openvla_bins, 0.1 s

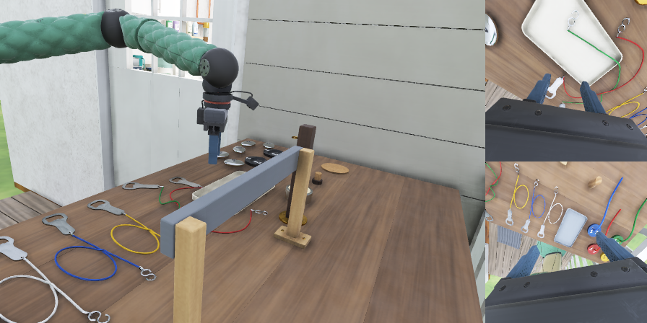R -271 -122 255, -9 94 34, 12 35 -93, 110. L -70 -17 784, -8 94 34, -2 34 -94, 58. Camera 348, 9 -94 -33

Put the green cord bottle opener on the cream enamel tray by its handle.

128 128 128 128 128 128 255 109 127 125 130 123 126 134
